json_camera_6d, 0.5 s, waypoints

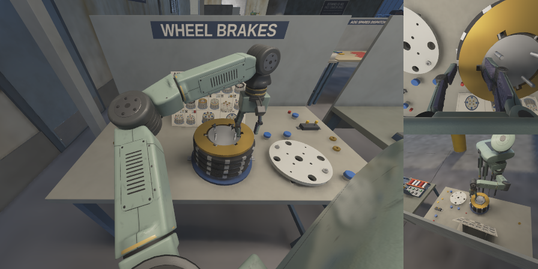R 174 -17 553, 3 77 64, -100 2 2, 58. Base. Head -34 40. Camera 508, 0 -77 -64
{"arm": {"position": [0.174, -0.017, 0.553], "rotation": [-0.003, 0.638, -0.770, -0.999, 0.024, 0.024], "gripper": 0.058}, "base": [0.000, 0.000, 0.000], "head": [-0.599, 0.699]}

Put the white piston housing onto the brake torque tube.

{"arm": {"position": [0.176, -0.022, 0.549], "rotation": [-0.003, 0.639, -0.770, -0.999, 0.024, 0.024], "gripper": 0.059}, "base": [0.000, 0.000, 0.000], "head": [-0.598, 0.699]}
